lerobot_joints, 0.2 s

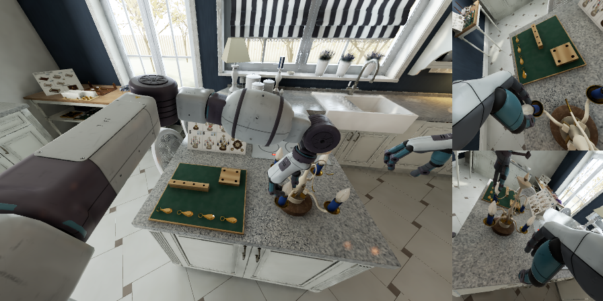R joints 78 70 -62 74 115 -81 -67, 665 -556 278, 0 0 -100, 38 93 -1, 46, tips 21 25 153, 30 91 154, 6 92 154. L joints 103 14 -98 106 96 -93 -158, 522 -128 228, 13 -40 -91, 32 -85 42, 27, tips 22 -35 153, 30 -81 154, 6 -84 154. Torso joints 556. Base. Head 13 40. Camera 128 19 696, 75 17 -64, 22 -98 0
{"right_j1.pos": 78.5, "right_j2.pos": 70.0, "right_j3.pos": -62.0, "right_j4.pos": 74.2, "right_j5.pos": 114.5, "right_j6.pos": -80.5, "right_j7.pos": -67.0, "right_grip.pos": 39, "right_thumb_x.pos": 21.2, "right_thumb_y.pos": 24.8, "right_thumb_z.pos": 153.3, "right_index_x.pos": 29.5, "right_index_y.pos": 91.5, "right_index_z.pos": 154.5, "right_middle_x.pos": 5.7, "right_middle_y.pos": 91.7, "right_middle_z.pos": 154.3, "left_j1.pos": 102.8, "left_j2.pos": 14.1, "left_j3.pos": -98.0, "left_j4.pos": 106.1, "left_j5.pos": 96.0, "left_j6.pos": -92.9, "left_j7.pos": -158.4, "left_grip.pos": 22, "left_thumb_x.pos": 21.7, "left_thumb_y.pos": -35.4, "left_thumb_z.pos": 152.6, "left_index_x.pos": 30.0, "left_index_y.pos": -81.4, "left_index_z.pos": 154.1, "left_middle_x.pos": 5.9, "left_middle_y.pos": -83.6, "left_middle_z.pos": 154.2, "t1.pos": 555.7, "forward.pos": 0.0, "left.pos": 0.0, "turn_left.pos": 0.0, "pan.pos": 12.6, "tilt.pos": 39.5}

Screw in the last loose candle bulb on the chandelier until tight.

{"right_j1.pos": 78.4, "right_j2.pos": 70.0, "right_j3.pos": -62.0, "right_j4.pos": 74.2, "right_j5.pos": 114.5, "right_j6.pos": -80.5, "right_j7.pos": -67.1, "right_grip.pos": 39, "right_thumb_x.pos": 21.1, "right_thumb_y.pos": 24.9, "right_thumb_z.pos": 153.3, "right_index_x.pos": 29.5, "right_index_y.pos": 90.8, "right_index_z.pos": 154.7, "right_middle_x.pos": 5.8, "right_middle_y.pos": 91.8, "right_middle_z.pos": 154.3, "left_j1.pos": 103.0, "left_j2.pos": 13.9, "left_j3.pos": -98.3, "left_j4.pos": 106.4, "left_j5.pos": 94.9, "left_j6.pos": -93.5, "left_j7.pos": -162.8, "left_grip.pos": 10, "left_thumb_x.pos": 22.5, "left_thumb_y.pos": -59.2, "left_thumb_z.pos": 144.9, "left_index_x.pos": 29.3, "left_index_y.pos": -66.4, "left_index_z.pos": 149.7, "left_middle_x.pos": 6.2, "left_middle_y.pos": -74.6, "left_middle_z.pos": 151.6, "t1.pos": 556.4, "forward.pos": 0.1, "left.pos": 0.1, "turn_left.pos": 0.0, "pan.pos": 12.4, "tilt.pos": 39.5}
